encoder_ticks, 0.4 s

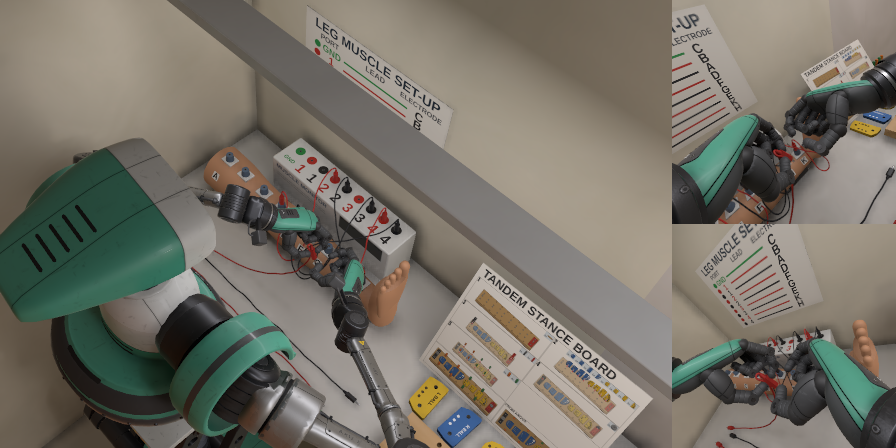R joints 49 68 -84 128 -13 -13 149, 380 -30 1083, 0 91 -42, 100 0 -1, 11, tips 18 28 107, 17 66 108, 6 43 74, -10 39 64, -22 39 60. L joints 30 45 -54 133 25 -57 56, 381 -5 1076, 9 -39 -92, -90 36 -24, 1, tips 17 -34 106, 18 -57 109, 7 -44 64, -10 -41 57, -22 -41 52. Torso joints 418. Base. Camera -258 -614 2420, 44 38 -81, 71 -70 6
2604,2825,1091,3505,1900,1900,3743,11,18,28,107,17,66,108,6,43,74,-10,39,64,-22,39,60,2388,2564,1433,3556,2334,1396,2683,1,17,-34,106,18,-57,109,7,-44,64,-10,-41,57,-22,-41,52,418,0,0,2048

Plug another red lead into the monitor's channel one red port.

2602,2825,1092,3505,1898,1900,3743,12,18,28,106,18,66,108,6,43,74,-10,40,66,-21,39,60,2301,2510,1516,3556,2329,1363,2605,0,18,-43,102,20,-46,103,7,-45,63,-10,-43,56,-21,-41,52,418,0,0,2048
